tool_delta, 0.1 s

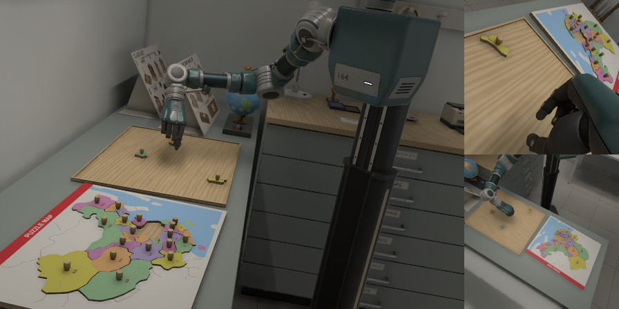R -110 487 1400, 0 100 -1, 18 -1 -98, 10, tips 15 29 125, 15 65 126, 7 43 74, -10 40 66, -21 39 59. Base. Camera 564, 5 33 94, 99 -14 0

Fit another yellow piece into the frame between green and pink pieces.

R506440500501500513501t500500500i500500500m500500500r500500499l499501499 B500500500
